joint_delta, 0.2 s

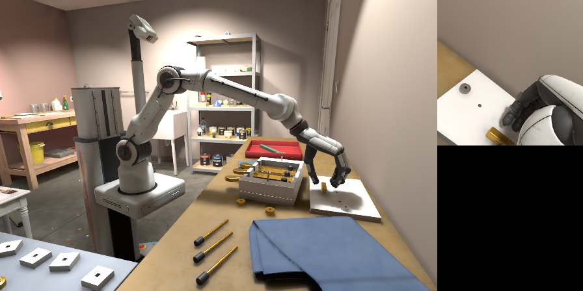R joints -14 31 79 -5 34 -14, 799 212 60, 8 2 -100, 95 29 8, 34, tips 22 39 177, 30 94 178, 5 94 178, -18 95 173, -39 97 155. Torso joints 375. Base. Camera 931 -649 385, -54 81 -24, 84 55 -2

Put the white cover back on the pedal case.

R500506511508479503499t500500500i500499500m500500500r500500500l500500500 B500500500
